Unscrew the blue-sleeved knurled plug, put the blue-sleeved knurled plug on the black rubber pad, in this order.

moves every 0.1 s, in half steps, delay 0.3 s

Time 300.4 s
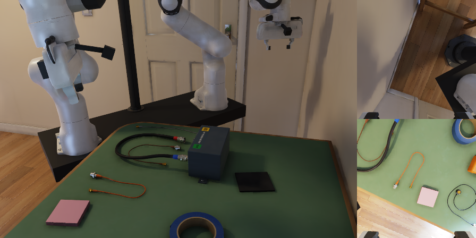C526 R443557402515599497520494402080e399491517 L613577583501599484400500495080e493511589

hold
R506504502500502500500
R513510506498504499500
R529520512497510495500
R547532522495516493500
R563542531494520492500
R573550534494524489500
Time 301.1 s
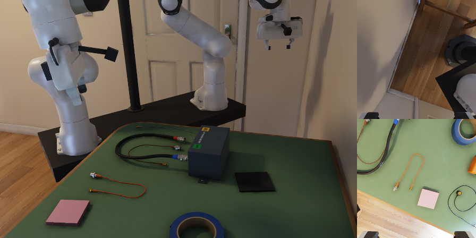C526 R445559402516599496517493402080e399491518 L613577582501599484400500495080e493511589

R576554537495524488500
R578554538495524488460
R574550537495524488500
R565546532495520488500e520502501
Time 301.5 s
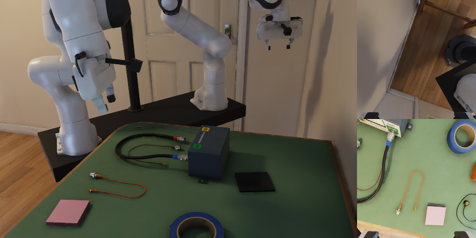C526 R459569409522597489499488401080e400491521 L613577582501599484400500495080e493511589

R559544530496518489500e542508513
R562548530498518487500e561514518
R566558531496516489500e568518516
R564566529498510493500e562518501
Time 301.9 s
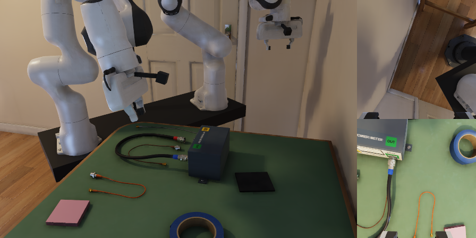C526 R473578416527595482483486402040e403492521 L613577582501599484400500495080e493511589

R560570528e554516483
R550566519498500499500e550518479
R536558510e552522489
R522544506e547522498
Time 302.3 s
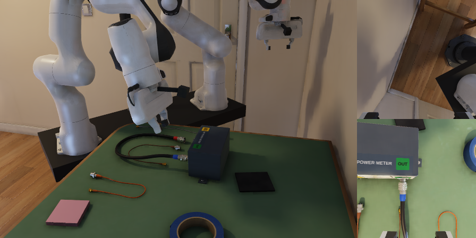C526 R487591423531592477471486405040e417495524 L613577583501599484400500495080e493512589

R510530501e531516501
R503516500e516508500
hold
hold
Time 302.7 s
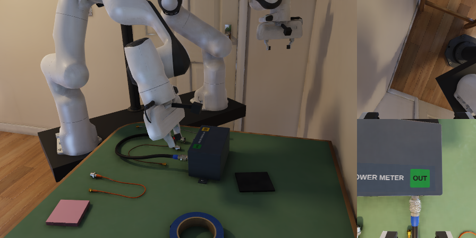C526 R496605426531592477470486406040e428500521 L613577582501599484400500495080e493511589

hold
hold
R505508497500500500492
R511518494
R512528492
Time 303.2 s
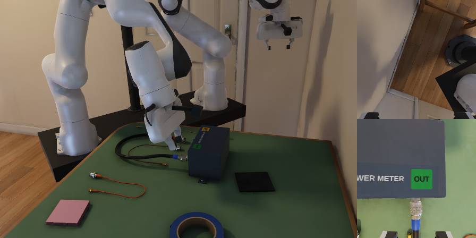C526 R496606426532592477471486405040e431501521 L613577583501599484400500495080e493511589

R512536492500502500500
R515536492
R512530492
R505518494
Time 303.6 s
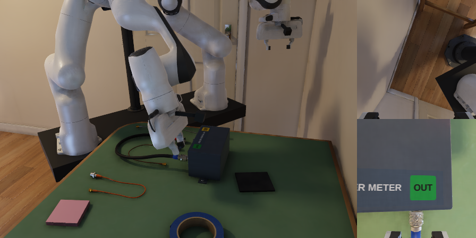C526 R498611425531592477470486406032e435503520 L613577583501599484400500495080e493511589

R503510497500500500468
hold
hold
hold
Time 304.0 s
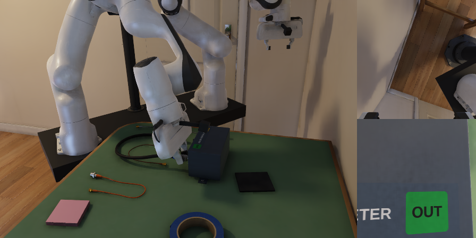C526 R500617423531592476470486406032e441508519 L613577582501599484400500495080e493511589

hold
R500500500
R500500500498500499500
R500500500490500502500
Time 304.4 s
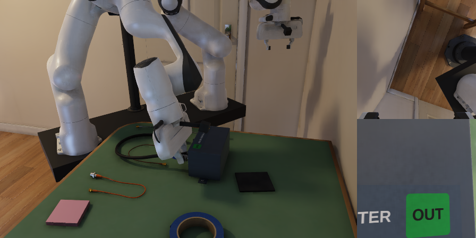C526 R500617423531592476470486406019e442508519 L613577583501599484400500495080e493511589

R500500497482500506500
R500500497471500509500
R500500497463500513500e527528536
R500502497461500514500
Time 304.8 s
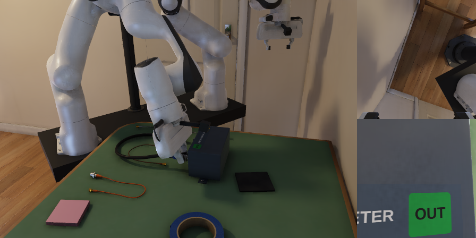C526 R500617423530591472470481407019e442508520 L613577583501599484400500495080e493511589

R498504496463500513510e539550547
R498502496470500511507e538554551
R500502497479500509500e527546542
R498502499503500500500e504508511
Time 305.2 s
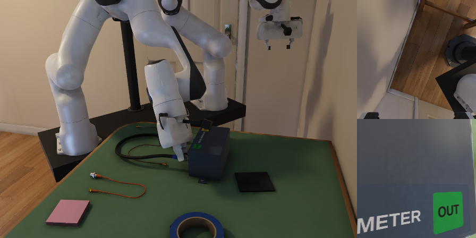C526 R500616423523582448473455415019e447514527 L613577582501599484400500495080e493511589

R500502500529500491500e480468475
R500500500553500482500e461440445
R502502504569500478500e451434423
R500500506580500474500
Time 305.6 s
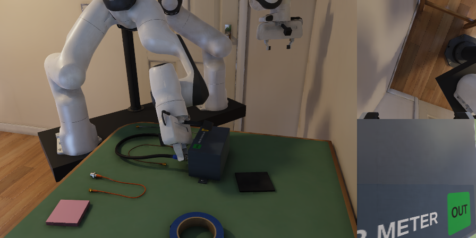C526 R500617423521580444474449418026e452521535 L613577583501599484400500495080e493511589

R500498506586500471500
R500494506583500471500
R500492506575500475473
R500494503560500480500
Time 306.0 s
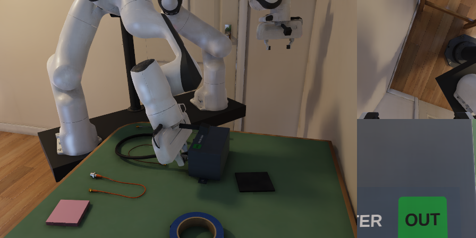C526 R501618424536593492469504405026e443509519 L613577583501599484400500495080e493511589

R499496502542500486500
R499498502508498497500
R498500499475498507500e489486525
R498502499449500516500
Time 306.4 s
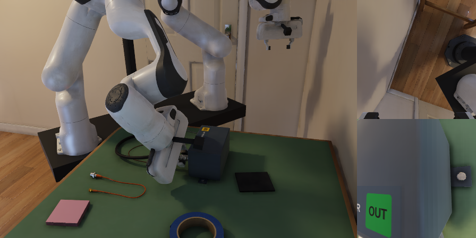C526 R501617424551578536473554420019e442509501 L613577582501599484400500495080e493511589

R498504496431500522500
R498502496420500526500
R497500495414500529500
R497498495417500529500e540544591
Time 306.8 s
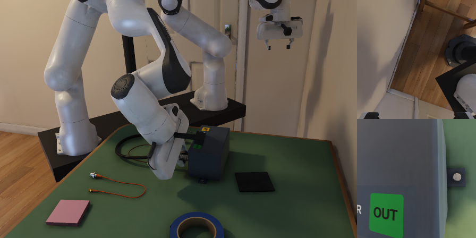C526 R501617424545588516471531410020e441508505 L613577582501599484400500495080e493511589

R498496496425500525510e547560580
R498496496442500518507
R497498497460498513500
R498500499493500502500
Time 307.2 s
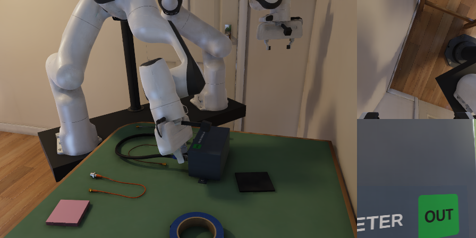C526 R500617423526588459471467410019e446513526 L613577582501599484400500495080e493511589

R500502500525500493500
R500502503551500484500
R499502504569500478500
R500500506580500474500
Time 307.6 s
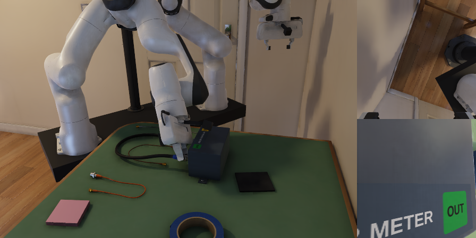C526 R500616422521580444473449418027e452521534 L613577583501599484400500495080e493511589

R502500507586500471500
R500496506583500471500
R502492504576498473473
R502494504561498479500e503514426
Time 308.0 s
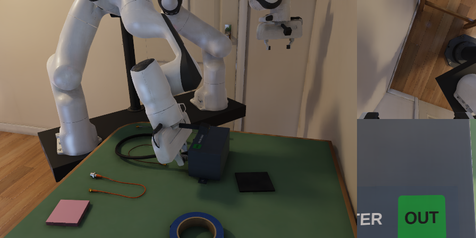C526 R501617423534593484469495405027e443509519 L613577583501599484400500495080e493511589

R499498502540500487500e503514447
R499498502507500498500
R497500500475500507500
R498502499449500516500
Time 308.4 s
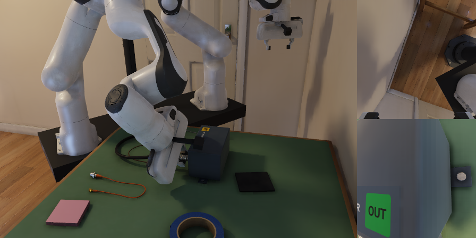C526 R501617424551578536474554420019e442509501 L613577582501599484400500495080e493511589

R497504497431500525500
R498504496421500527500
R497502495415498527500e524522592
R497498495415498527500e539542589
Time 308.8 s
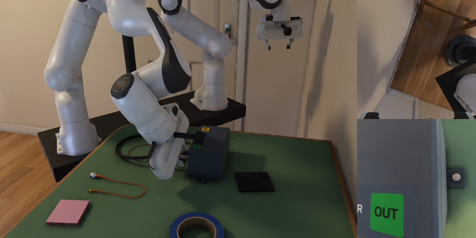C526 R501617424547586522472538412019e441508505 L613577582501599484400500495080e493511589

R497498495425500525510e548562582
R498498496440500520507e544562565
R497498497457500513500
R498498499478500507500
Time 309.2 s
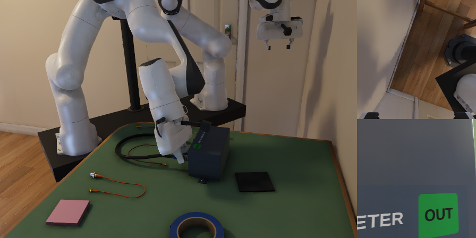C526 R500617423526587459471466410020e446512525 L613577582501599484400500495080e493511589

R498500499492500503500
hold
hold
R502500501
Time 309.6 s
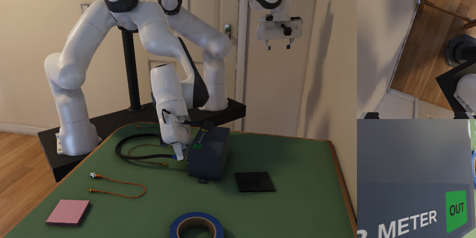C526 R500616422519575437475441423027e453523536 L613577583501599484400500495080e493511589

hold
hold
R500500503515500495500
R500502503533500489500
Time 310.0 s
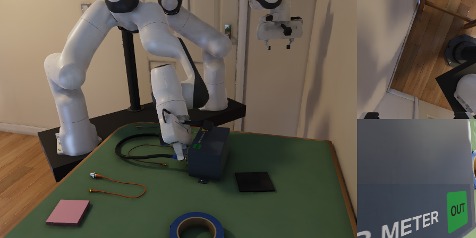C526 R500616422519575436475441423027e453523536 L613577583501599484400500495080e493511589

R498504499554500483500
R500508503569500478500
R499510504575500475500
R499512510571498477500
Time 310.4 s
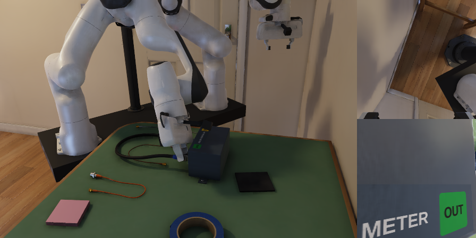C526 R500617423523584450472457414027e450519533 L613577582501599484400500495080e493511589

R499510510555498482500
R499510510537500487500
R499508507521500491500
R500506503510500495473
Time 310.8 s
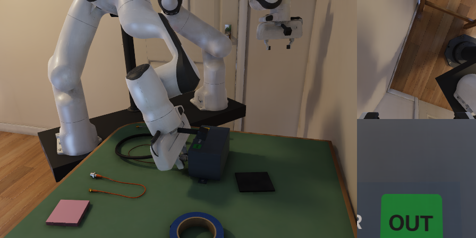C526 R500620424537593494469506405027e443509515 L613577583501599484400500495080e493511589

hold
hold
hold
hold
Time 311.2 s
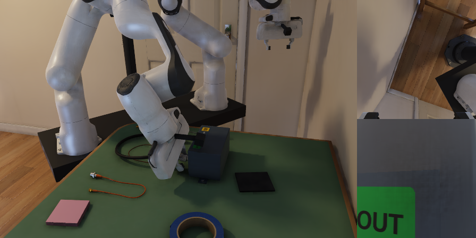C526 R500621425543589511471526408027e443509509 L613577582501599484400500495080e493511589

hold
hold
hold
R500500500500500500500
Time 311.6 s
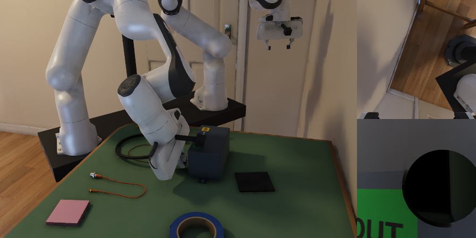C526 R500622426543589512471526408000e443509509 L613577582501599484400500495080e493511589

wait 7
R500500500500500500527
hold
hold
hold
hold
hold
R500498500503502500500
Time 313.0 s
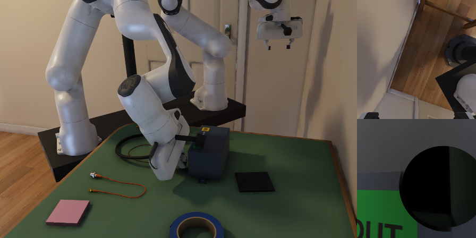C526 R500622426543590512471526408010e443509509 L613577582501599484400500495080e493511589

R501494498508508499500
R504490498516516500500
R506488500526520501500
R507490498528520501500
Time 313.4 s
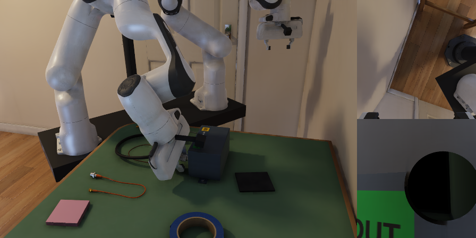C526 R501622426543589512469528409027e443509509 L613577583501599484400500495080e493511589

R504494498518514500500
R502496501508506499473
hold
hold
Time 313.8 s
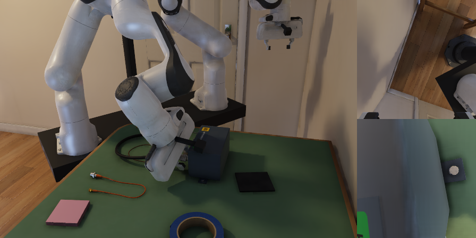C526 R502620425545587522456543421027e443510507 L613577582501599484400500495080e493511589

hold
hold
R502500501
hold
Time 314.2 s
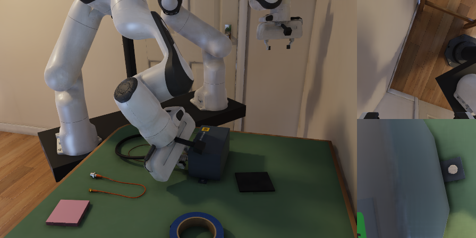C526 R502619425546586523455544422020e443510506 L613577582501599484400500495080e493511589

R501498498
R500496497499502502500
R500494494496502502500
R500492494493502502500
R498492493489502504500
R498492493486502504500
R499492492485502505500
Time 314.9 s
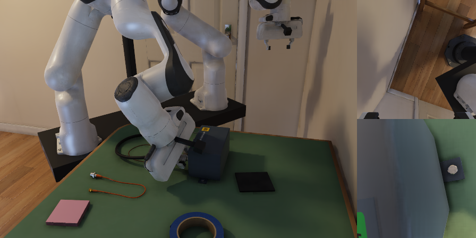C526 R502619425545587522455543422020e443510507 L613577582501599484400500495080e493511589

R499490492482502506500
R499490492481500507500
R498488490479500509500e494494519
R498488490478502507500
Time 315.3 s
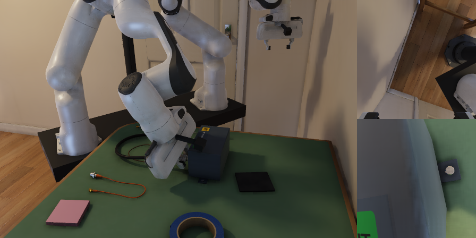C526 R502620425543590513454534418020e443509510 L613577582501599484400500495080e493511589

R499486492480502504500
R498486493487500502500
hold
hold
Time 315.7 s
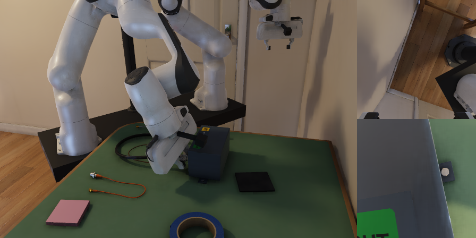C526 R501620424539592501453521414019e444509514 L613577582501599484400500495080e493511589

R500482494497502500500
R498480493
R498478493496502502500
R499476492
R499474492493502502500
R498474490487500502500
